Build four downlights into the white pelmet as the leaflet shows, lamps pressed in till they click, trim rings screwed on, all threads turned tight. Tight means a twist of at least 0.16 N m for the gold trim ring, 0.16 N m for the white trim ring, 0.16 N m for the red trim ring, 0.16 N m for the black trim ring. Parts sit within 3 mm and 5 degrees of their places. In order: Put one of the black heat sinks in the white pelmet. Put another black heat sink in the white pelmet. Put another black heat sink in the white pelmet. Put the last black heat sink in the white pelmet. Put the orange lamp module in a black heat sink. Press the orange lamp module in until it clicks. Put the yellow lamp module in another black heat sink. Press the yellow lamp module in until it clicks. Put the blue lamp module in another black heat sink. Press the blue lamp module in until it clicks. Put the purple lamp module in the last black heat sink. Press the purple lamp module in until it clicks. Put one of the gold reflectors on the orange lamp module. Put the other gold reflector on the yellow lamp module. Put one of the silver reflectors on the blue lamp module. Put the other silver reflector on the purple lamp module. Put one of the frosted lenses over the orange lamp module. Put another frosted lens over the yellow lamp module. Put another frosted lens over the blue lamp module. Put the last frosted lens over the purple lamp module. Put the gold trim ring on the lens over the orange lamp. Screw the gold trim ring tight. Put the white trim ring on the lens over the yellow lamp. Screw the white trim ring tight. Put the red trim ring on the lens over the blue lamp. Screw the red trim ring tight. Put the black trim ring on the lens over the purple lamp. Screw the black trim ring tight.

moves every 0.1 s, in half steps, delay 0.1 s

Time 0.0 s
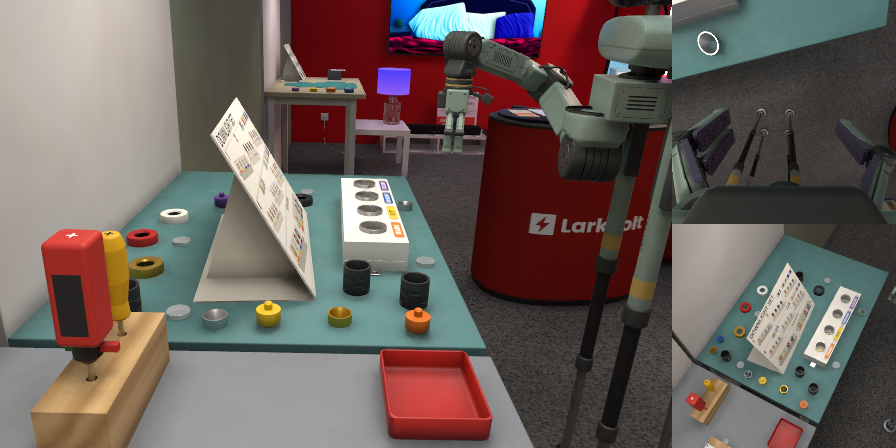C520 R574573592500600500520500598120e647538640

hold
R500496500
R500486500e500486500
R500478500e500476500
R500480500e500478500
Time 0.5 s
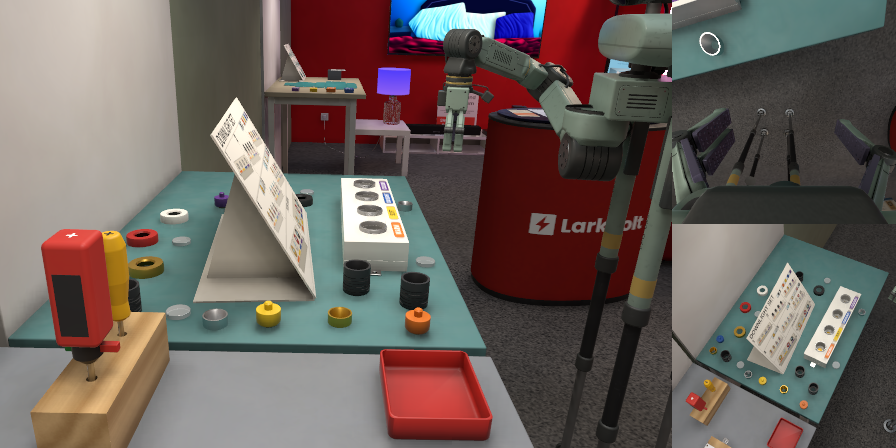C520 R574571592500600500520500598120e647537640

hold
R500500500
hold
hold
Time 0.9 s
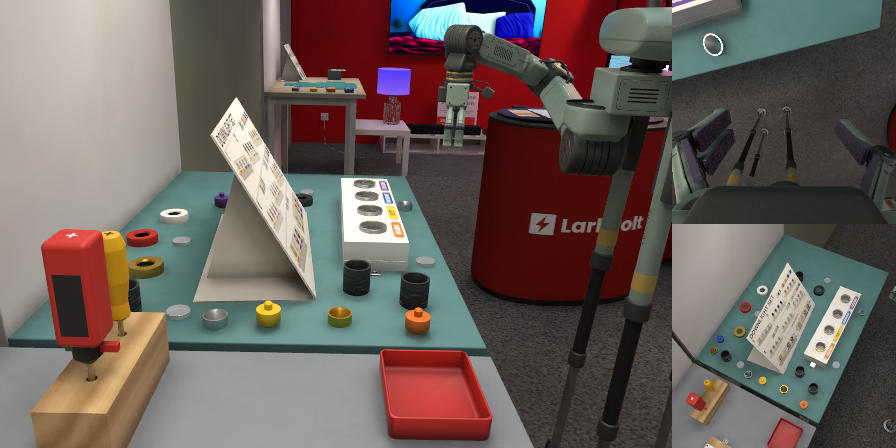C520 R575570592500600500520500598120e647534640

hold
B503503502
B510509505
B518516510
B527523514
B533529517
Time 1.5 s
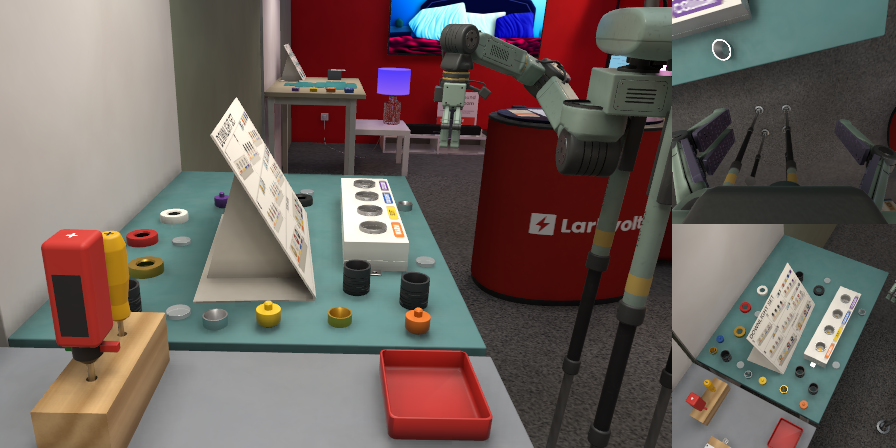C520 R570569588500600500519500598120e641534637

B538534520
B542538523
B546541525
B547543526
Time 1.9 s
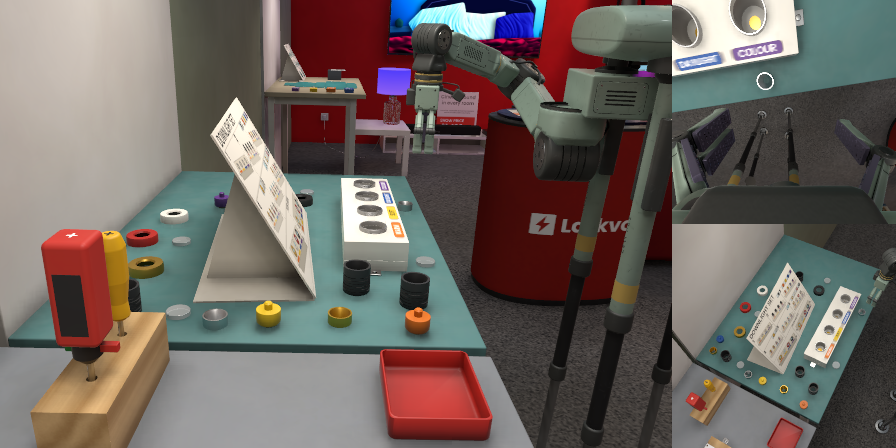C520 R550569570500600500513500599120e618534623

B547543526
B546542525
B545541525
B543538523
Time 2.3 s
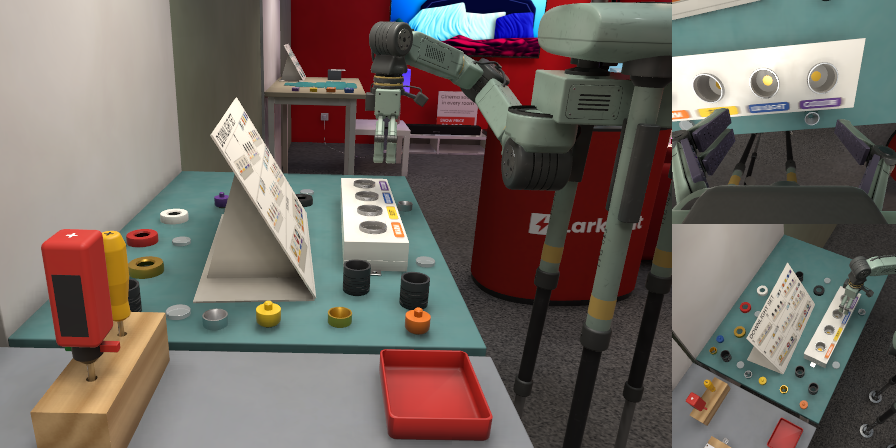C520 R526570545500600500506500600120e590534603

B538533520
B531528517
B524522514
B518516510
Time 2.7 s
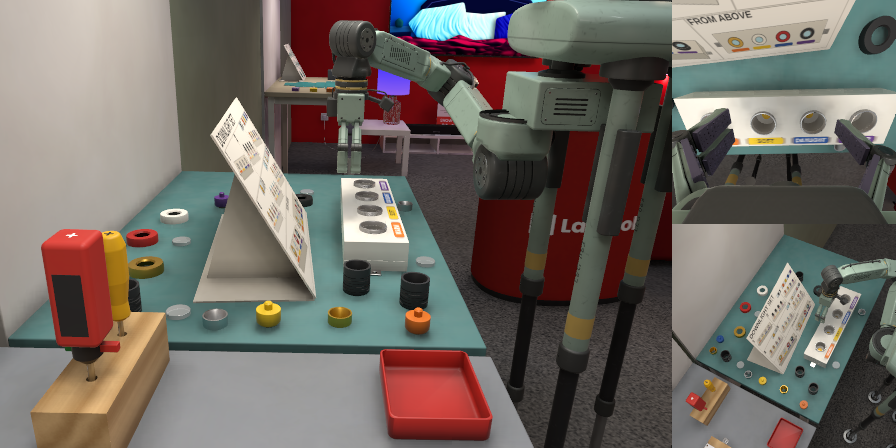C520 R507570523500600500500500600120e568534585

B509508505
hold
hold
hold
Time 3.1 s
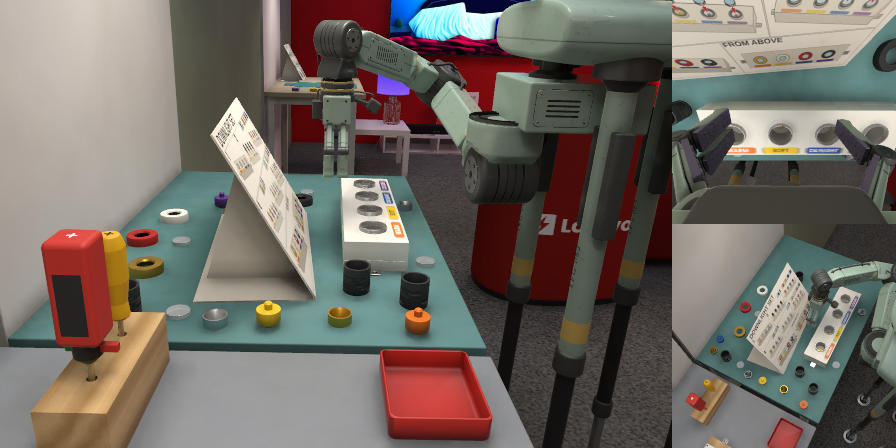C520 R502570516500600500498500600120e562534579

hold
hold
hold
R496494484
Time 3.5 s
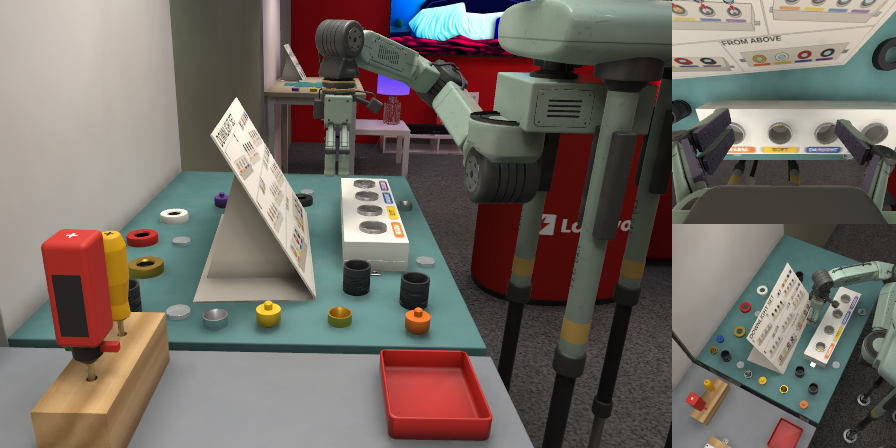C520 R502570517500600500498500600120e562534580

R494490464500500500493
R491490443
R489492426500500500488
R485492407e438454459
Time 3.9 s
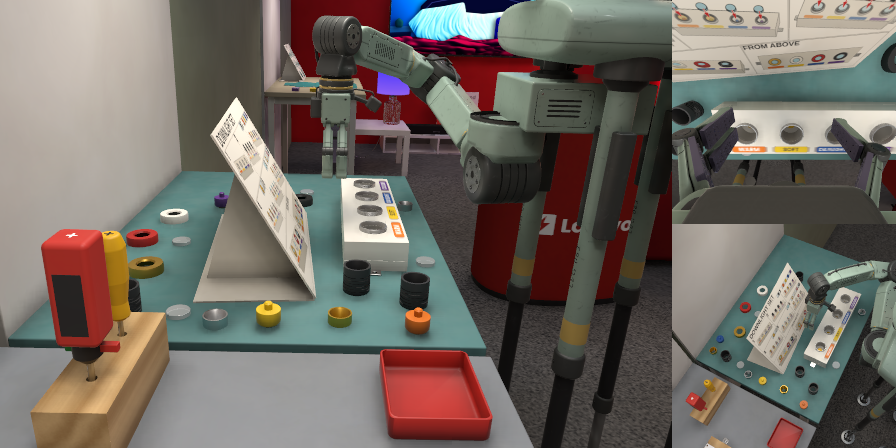C520 R501568508500600500498500600110e557531577

R483492396499500501494e421462450
R483492393e403488448
R483492390499500501491e393498441
R483494390e394504432
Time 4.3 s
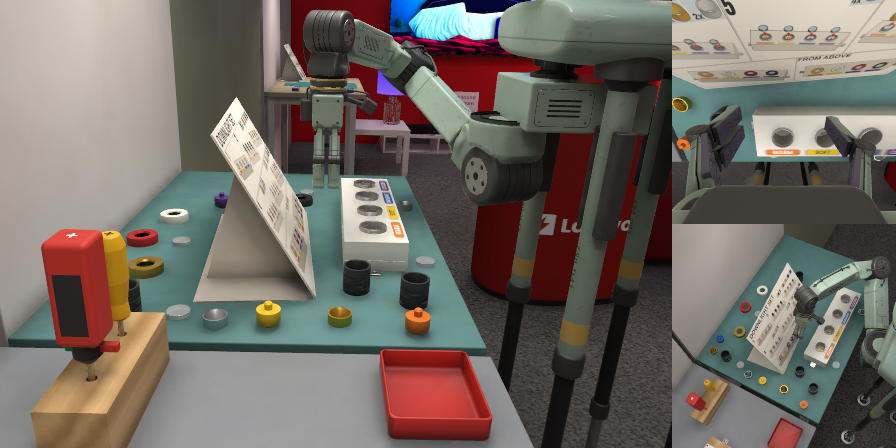C520 R498566487500600500498500600100e541524567

R483492390499500501491e402502424
R483492390e414496419
R481492389499500501491e414502410
R481492392e426500408
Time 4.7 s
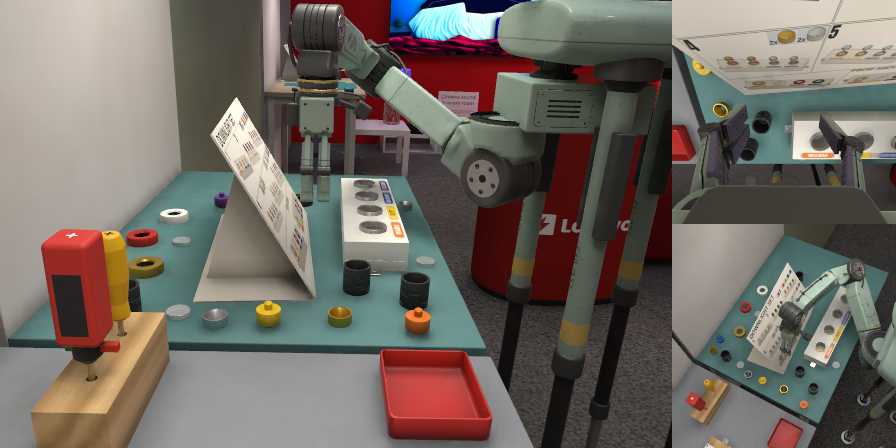C520 R494565464499600500498500600088e520524551

R483494393497500500491e438498407
R481492392e440506400
R478492394499500501491e447510399
R466494395e459502397
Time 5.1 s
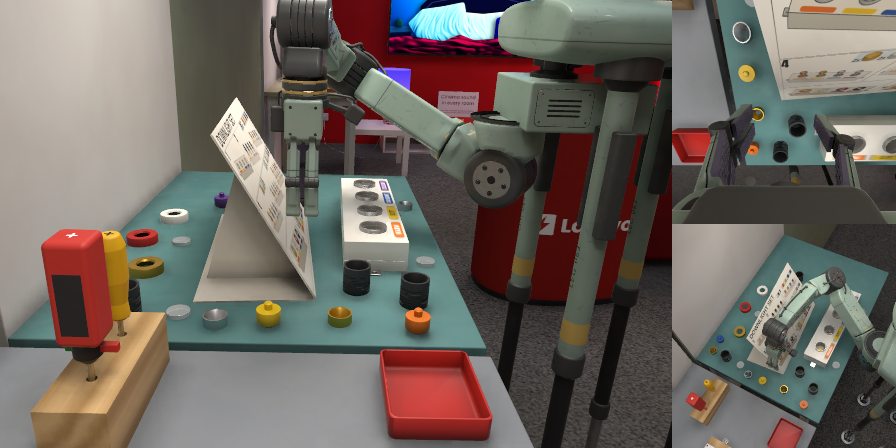C520 R491563442500600500498500600076e506524531

R453496402499500501493e471496401
R434498417
R415500435499498501496
R401504458
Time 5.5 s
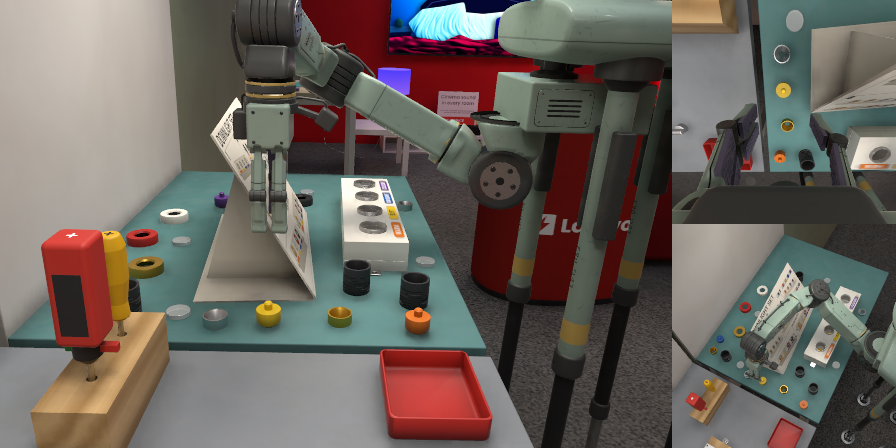C520 R480562423500600500498500600066e499524510

R392506475499500501500e489514444
R390506490e492512450
R390506499500500503497e492514450
R385508506e492518445
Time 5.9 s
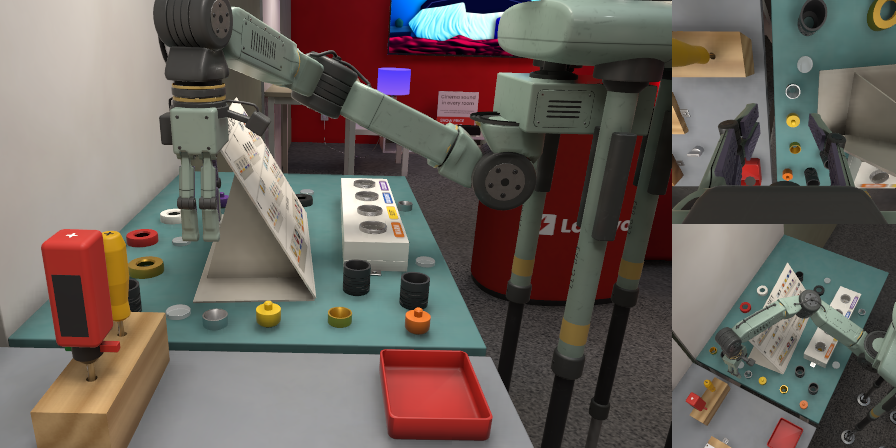C520 R459563417501600500498500600063e496528497

R385510511e497516438
R389508519e503516432
R397508527e504516428
R418528544500500503500e497520465
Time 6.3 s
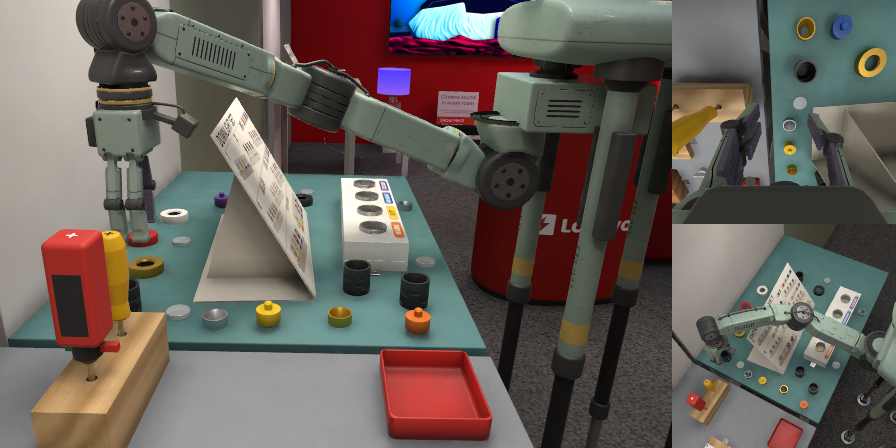C520 R436565419501600500498500600061e496531482

R440548556
R468556554
R499550540
R513534523
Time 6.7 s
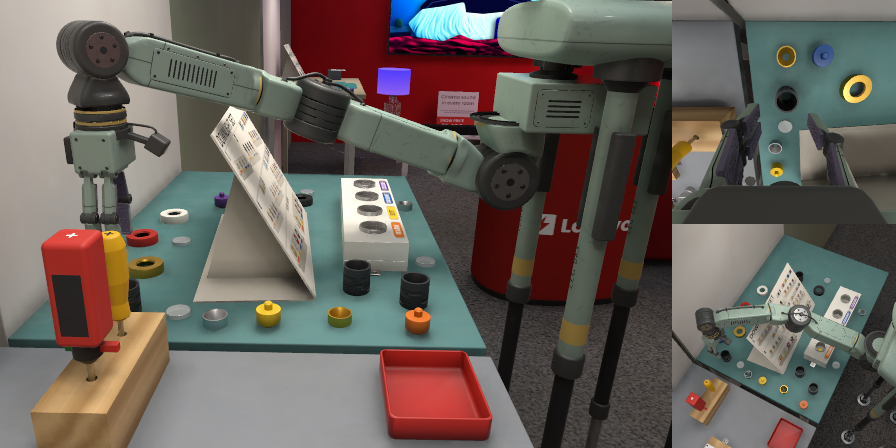C520 R426574429500600500498500600061e494536482

R511518512500500500500
R504510504
hold
hold
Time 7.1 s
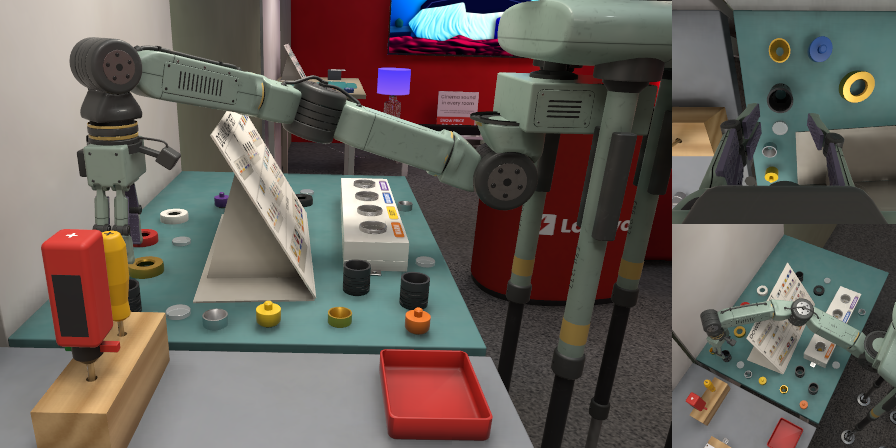C520 R428578431500600500498500600061e492538491

hold
hold
hold
Re506482500
Re510468499
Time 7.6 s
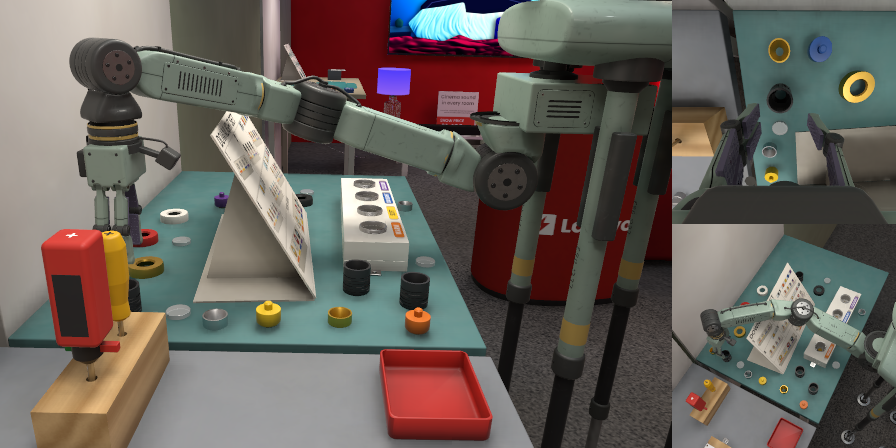C520 R428578431500600500498500600061e492538491

Re514460498
Re516462494
Re516462491
Re516464488
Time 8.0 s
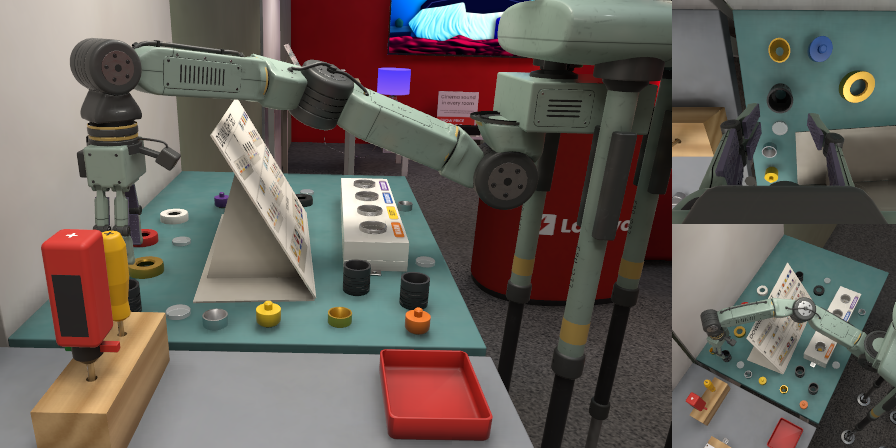C520 R428578431500600500498500600061e495531490

Re517466486
Re518468484
Re518470481
Re515476484
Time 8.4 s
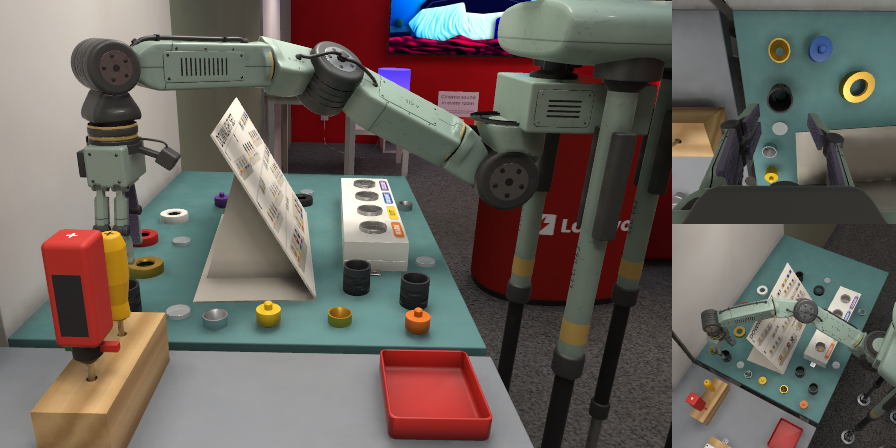C520 R428578431500600500498500600061e498524487

hold
hold
hold
R492534491
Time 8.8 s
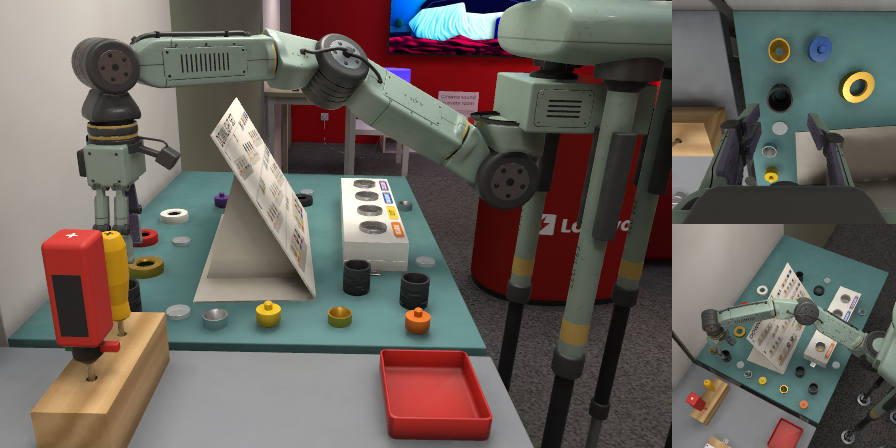C520 R428578431500600500498500600061e500521485

R485564487e475548499
R486568488e474552508
R493546498e483534514
R500520500e491514511
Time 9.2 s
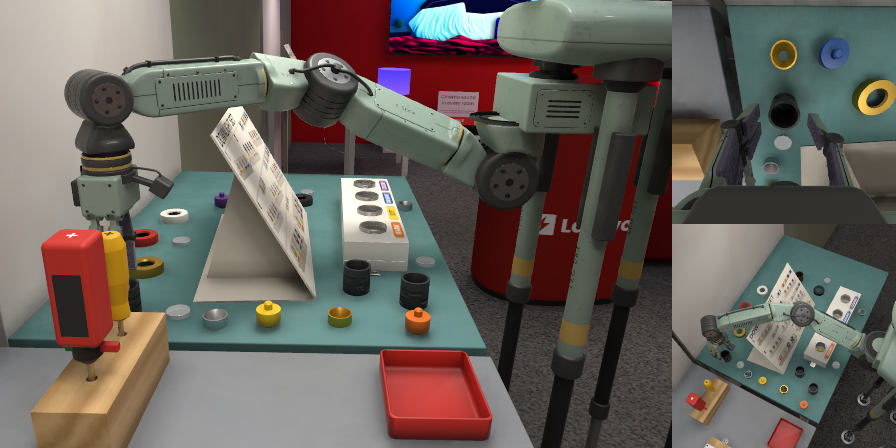C520 R425589429500600500498500600061e497528485

hold
hold
hold
hold
Re506488492
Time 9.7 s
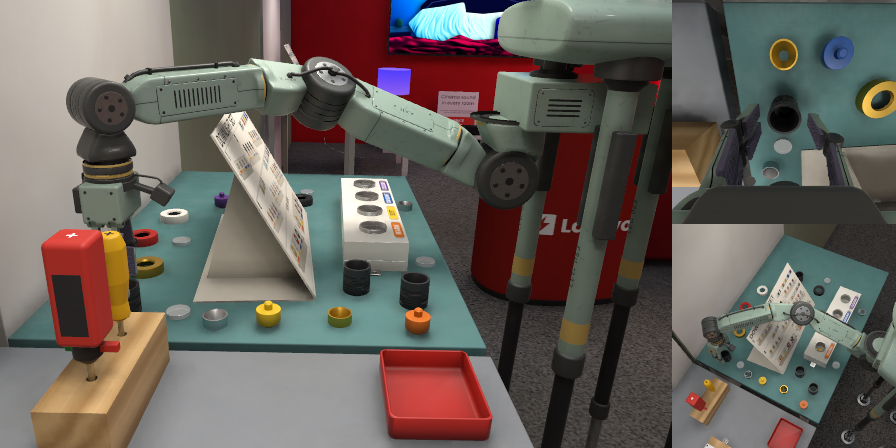C520 R426590429500600500498500600061e495530487

Re513478485
Re516472479
Re514476479
Re515478478
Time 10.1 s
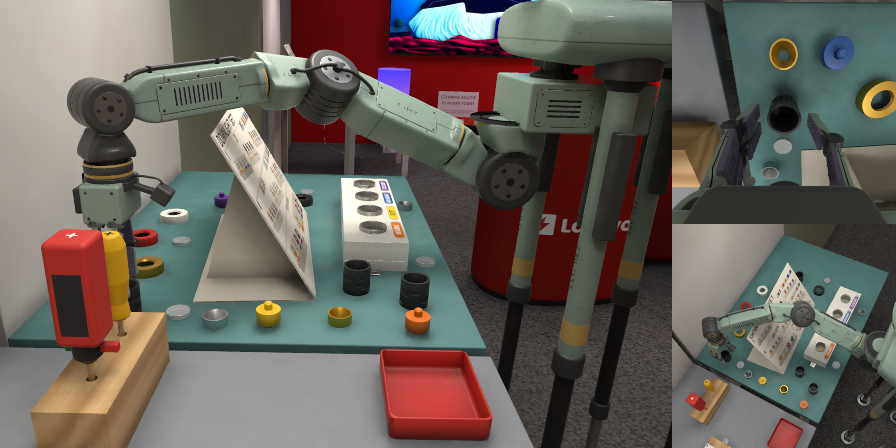C520 R426590429500600500498500600061e497526484

Re515478478
Re515480475
Re512484481
hold
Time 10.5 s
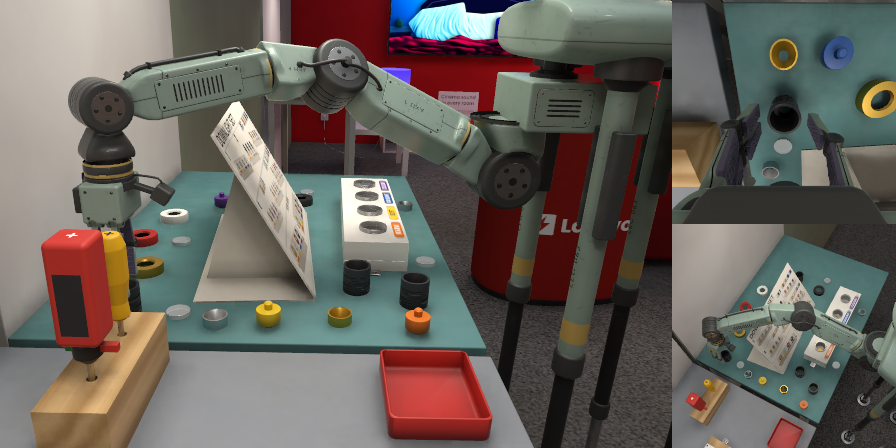C520 R426590429500600500498500600061e501522479

hold
hold
R500502500
R500506500499500499478
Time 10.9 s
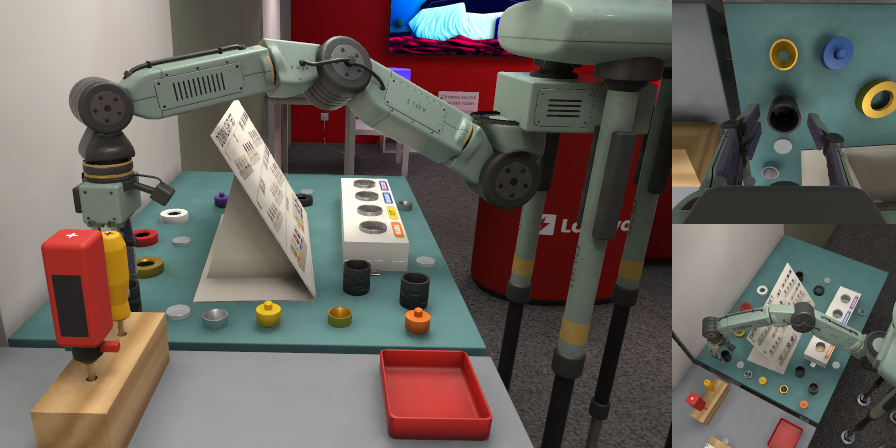C520 R426590429500600500498500600061e501521478

hold
Re495506510
R500500500
hold
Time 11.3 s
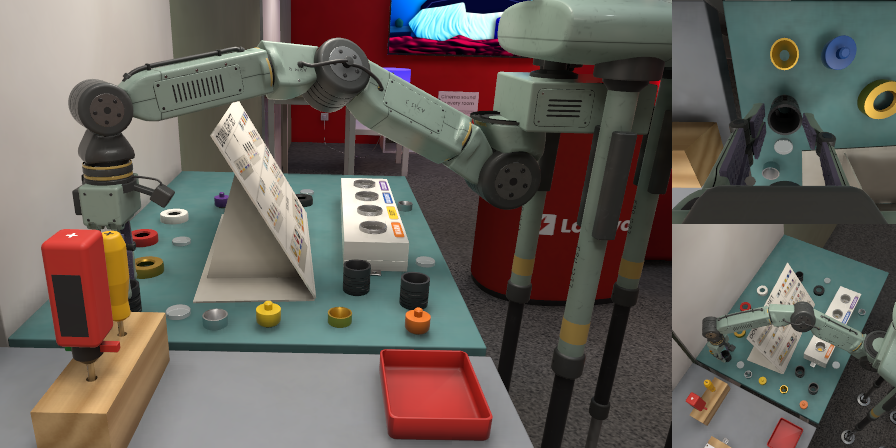C520 R426591429500600500498501600044e501522479

hold
hold
R500502500500500500494
hold
hold
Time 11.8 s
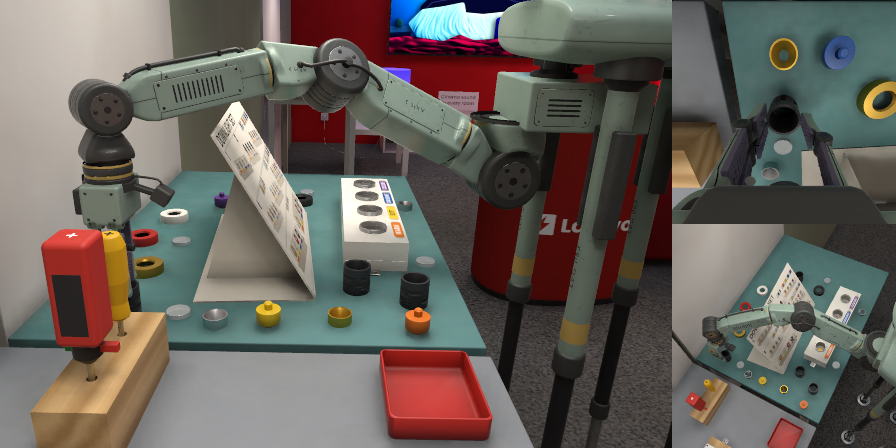C520 R426591429500600500498501600043e500522479

hold
Re497504506
hold
hold
hold
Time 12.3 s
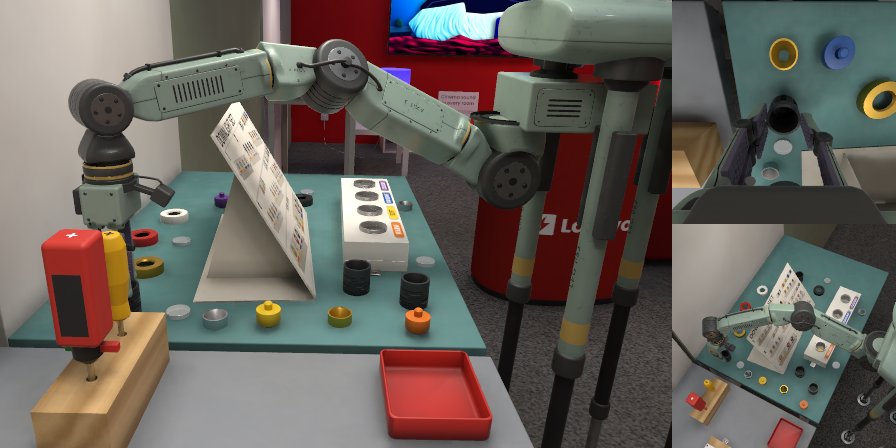C520 R426591429500600500498500600043e500523480

R500484500
R500462500e500502506
R500434500e498502507
R501416501e500502503
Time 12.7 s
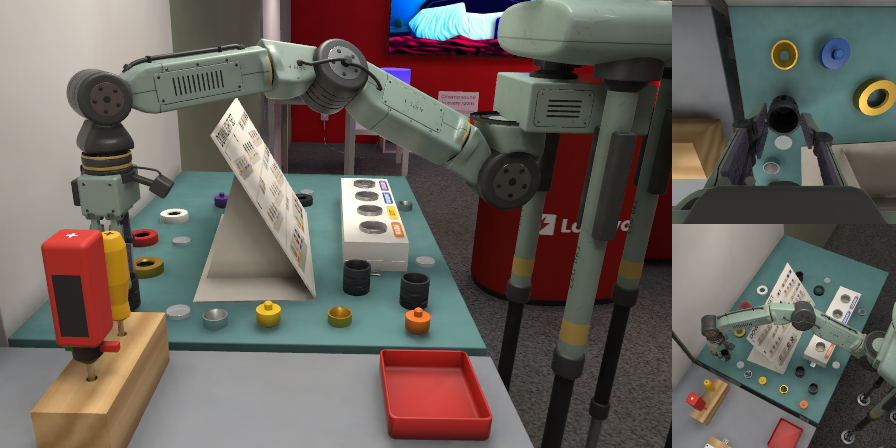C520 R426586429500600499498501600043e500522480

R506402495498500507500e507484513
R513394488494500514500e512470527
R519386482491500519500e513468543
R522386482489500521500e507478546
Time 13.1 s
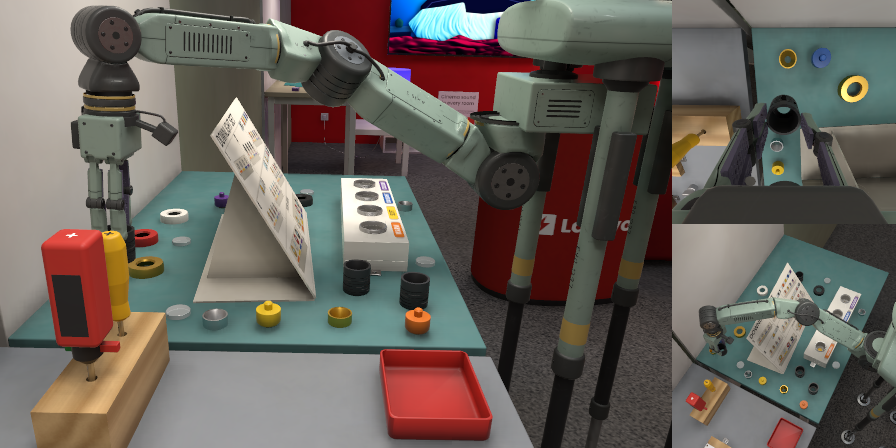C520 R427565428494600497498503600043e501519484

R522386482489500521500e506484538
R523390481489500521500e506488527
R526390481489500521500e508488520
R533392486489500521500e508488520
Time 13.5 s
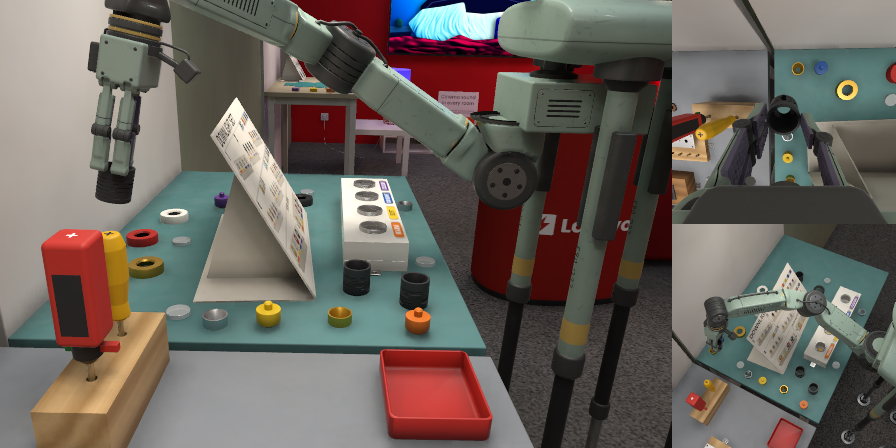C520 R432542424478597489497510599043e503515492

R545398499491500519500e507488534
R560410512492500518500e508490550
R578432528494500514500e506498568
R592456543495500507500e506506577
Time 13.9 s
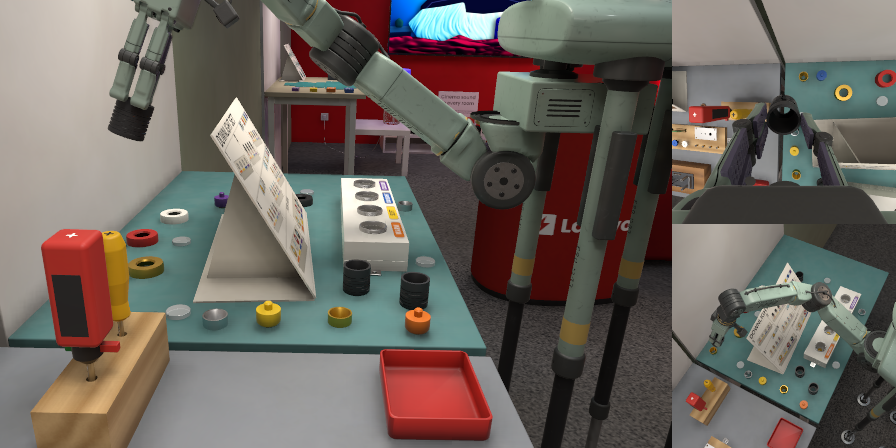C520 R443521425464592483495517598043e505513499

R597478555497500503500
R598494562
R598512565503500494500
R597528563505500490500e518512576
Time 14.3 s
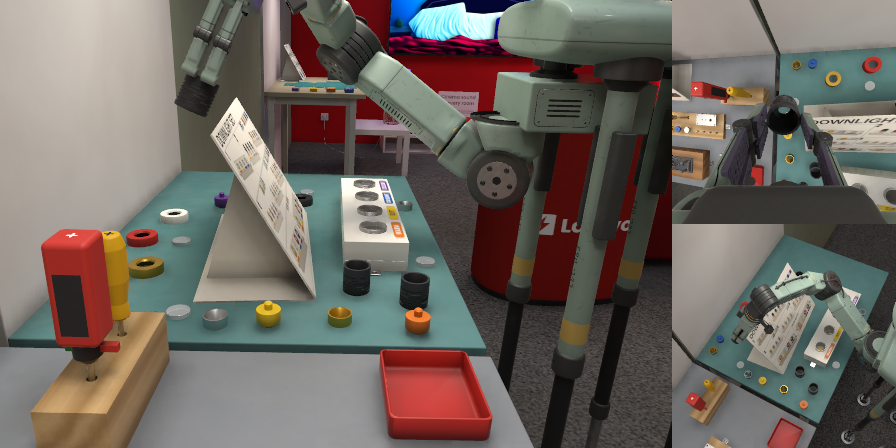C520 R463517436461590481495519598043e507514517

R588546560506498486500e514520568
R584562558508498482500e520520569
R573580552509500478500e516524559
R563594548512500475500e507534551
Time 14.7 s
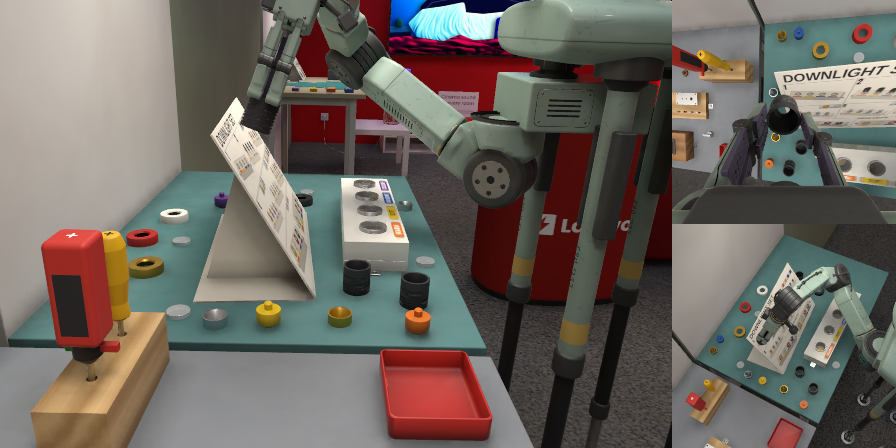C520 R480526449468593484496515599043e510517532

R552602542512500472500e497544541
R547606539512498472500
R545606537512498472500
R544602536512500475500e499544534
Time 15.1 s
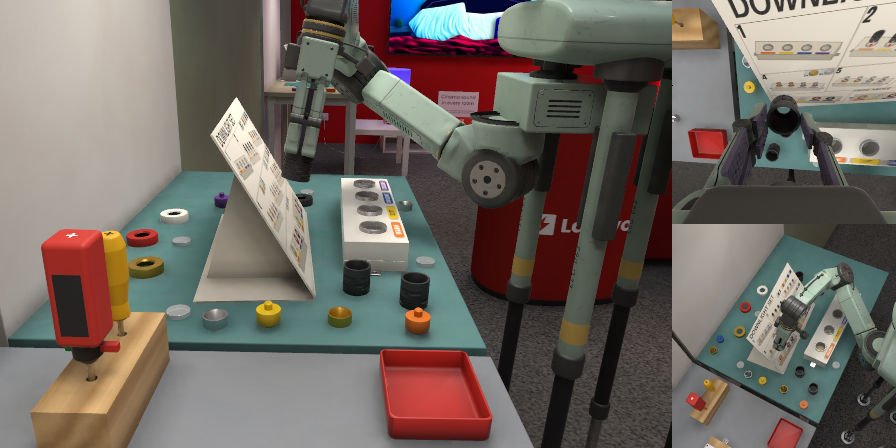C520 R491547457484598492497508600043e511526542

R538588533511500476500e516518535
R529566525508500482500e522502529
R521544516505500487500e514502517
R512528510505500493500
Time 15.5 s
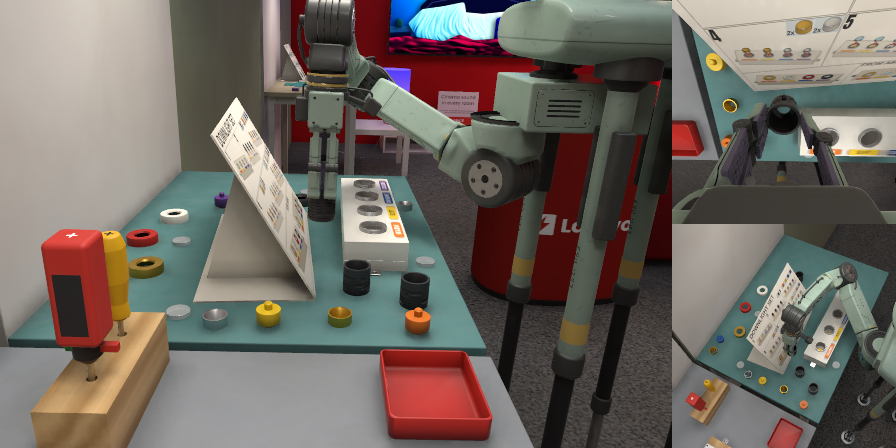C520 R498564464498600499498501600043e513531549

hold
R501504501
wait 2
B498497500
B493491500
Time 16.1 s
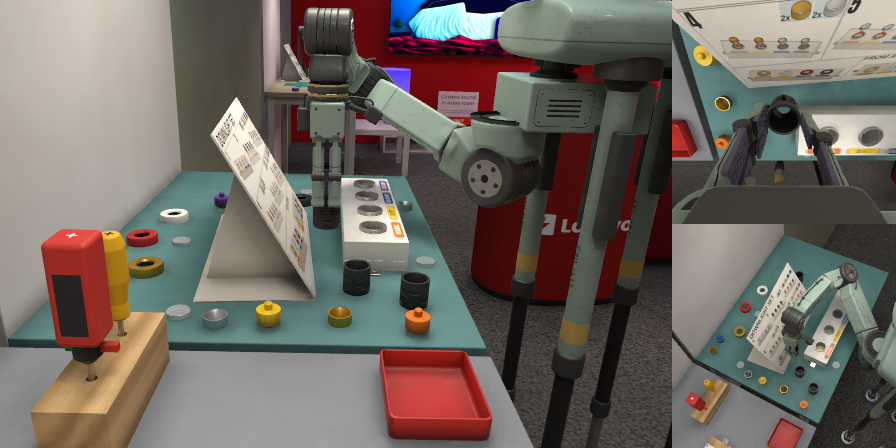C520 R499566465500600500498500600043e513532550

B486481500
B480473500
R503498503497500500500 B475467500
B474465500
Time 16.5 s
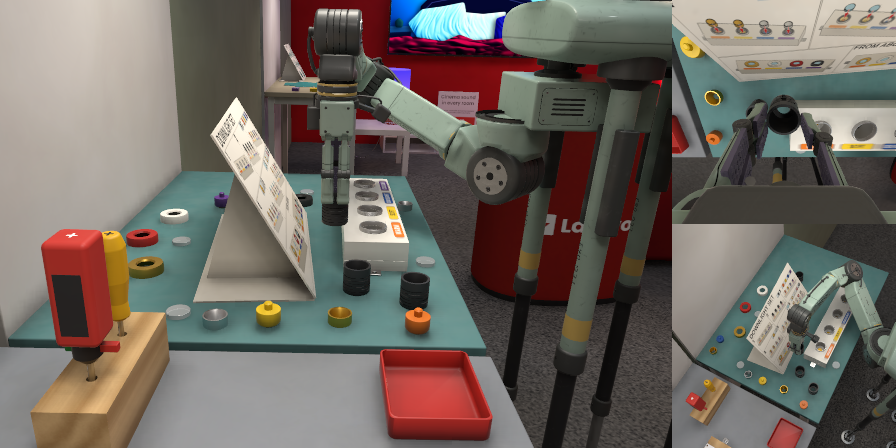C520 R504566471500600500498500600043e518532556

B475466500
B479472500
B485480500
B493490500
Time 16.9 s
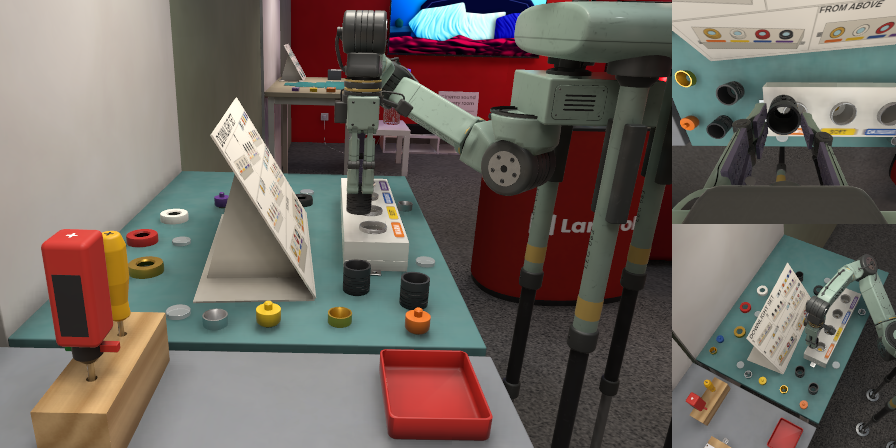C520 R514566486500600499498501600043e528532571

hold
hold
R499500499
hold
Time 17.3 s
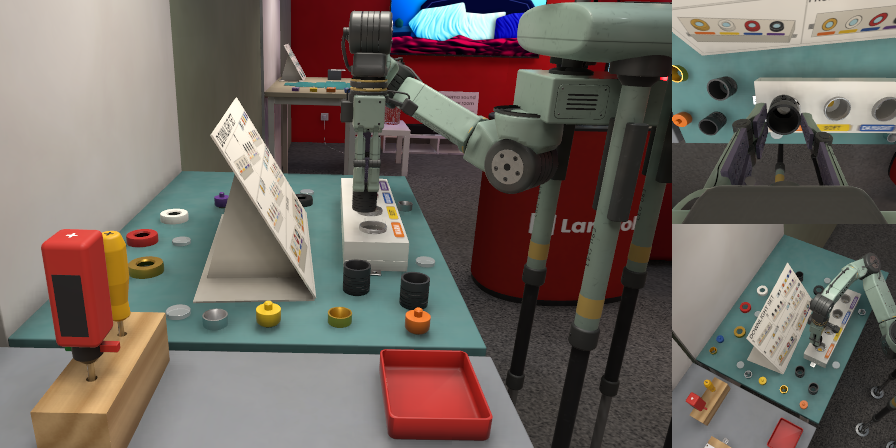C520 R516566488501600499498501600043e530532573

hold
hold
R505510506
R512518513501500501500
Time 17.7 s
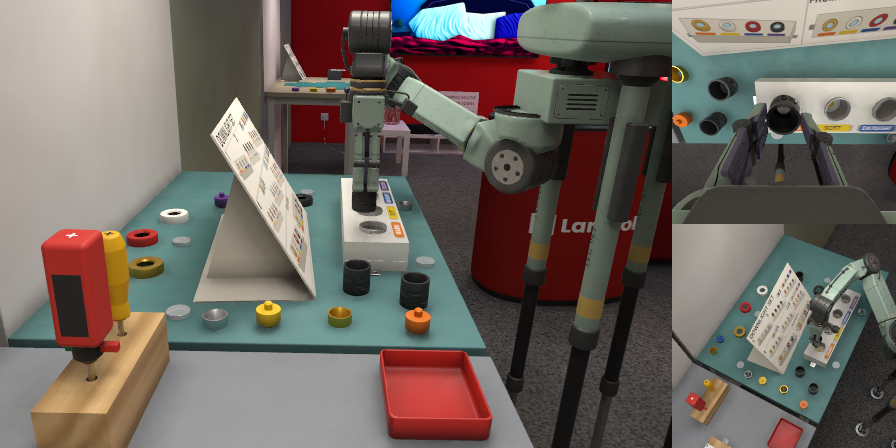C520 R515566488500600499498501600043e530532573

R512518513
R508510506
hold
R501502501
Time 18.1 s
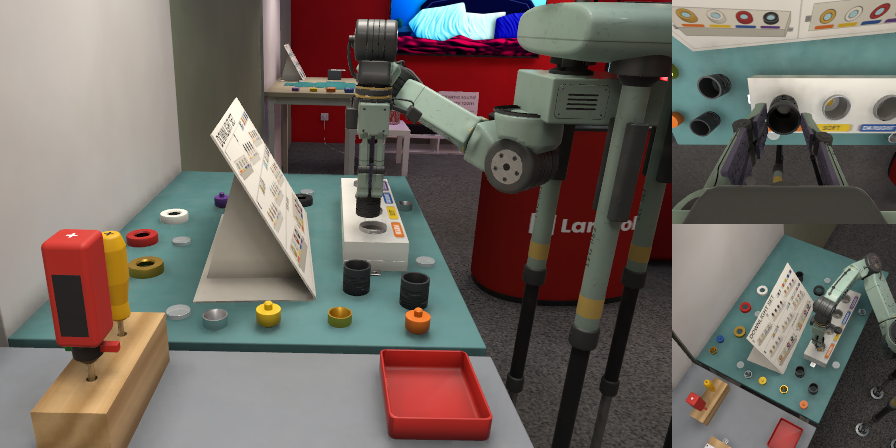C520 R518569490500600500498500600043e531534576

hold
hold
hold
R506510500
R513520502
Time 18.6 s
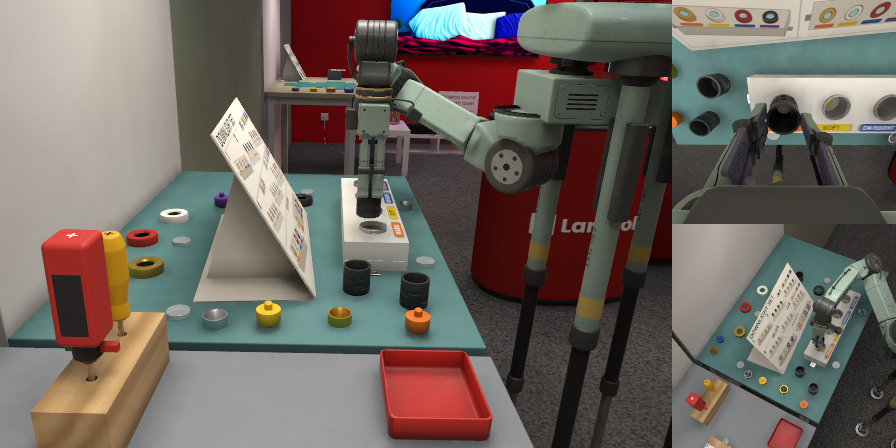C520 R518570490500600500498500600043e531534576

R513526502
R508524500
R506524500
R503524500
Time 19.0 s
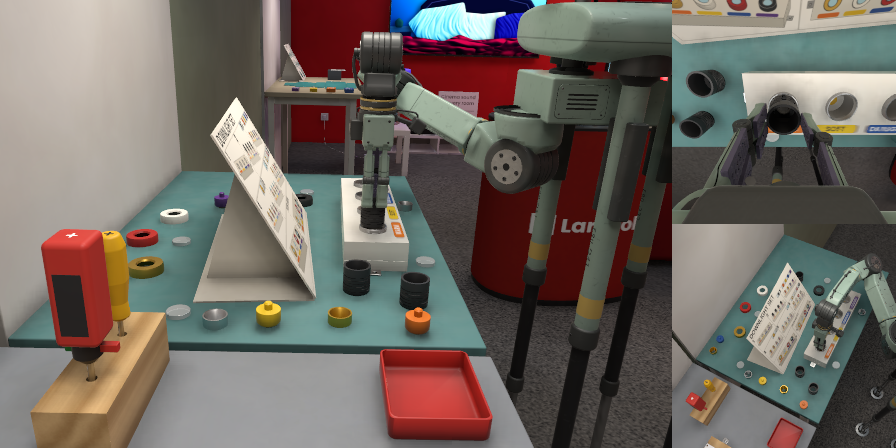C520 R520575490500600500498500600043e532536577

R500526500
R500530500
R500530500
R500528500
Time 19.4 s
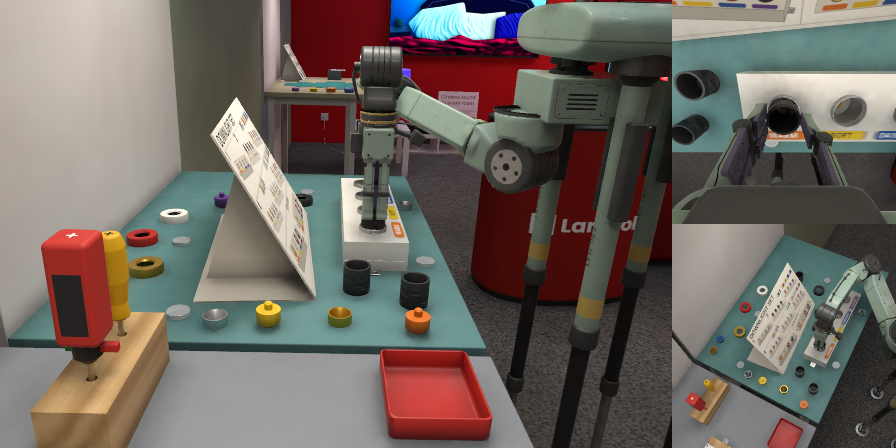C520 R520581490500600500498500600043e531539578

R500522500
R500514500
hold
R500502500
